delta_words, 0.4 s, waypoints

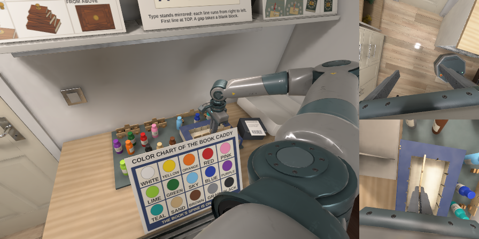R 171 610 571, 2 100 1, -35 -1 94, 3. L -656 366 -199, 0 100 0, 71 0 71, 128. Base. Head -45 42. Camera 698, 0 67 74, 100 0 0

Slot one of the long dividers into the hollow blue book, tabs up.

R left 2 down 4 away 1 tipright 1 close 3 L right 0 B500500500 E500500
